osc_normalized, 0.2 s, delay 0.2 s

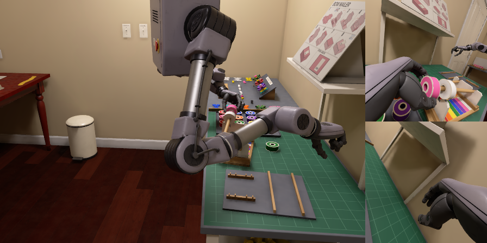R 410 -310 217, 42 0 -91, 88 25 41, 30, tips 15 24 124, 22 69 125, 5 69 126, -11 40 66, -27 38 59. L 332 321 140, -31 -77 -56, -82 52 -26, 52, tips 15 -14 124, 24 -80 125, 5 -80 125, -12 -43 56, -28 -40 51. Base. Camera -234 -1056 670, 20 90 -38, 98 -22 0

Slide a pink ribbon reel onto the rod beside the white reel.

[0.000, 0.000, 0.000, 0.000, 0.000, 0.000, 0.38, 0.000, 0.000, 0.000, 0.000, 0.000, 0.000, 0.000, 0.000, 0.000, 0.000, 0.000, 0.000, 0.000, 0.000, 0.000, -0.015, -0.034, -0.011, 0.000, 0.001, -0.006, 0.23, 0.000, 0.000, 0.000, 0.000, 0.000, 0.000, 0.000, 0.000, 0.000, 0.000, 0.000, 0.000, 0.000, 0.000, 0.000, 0.000, 0.000, 0.000]
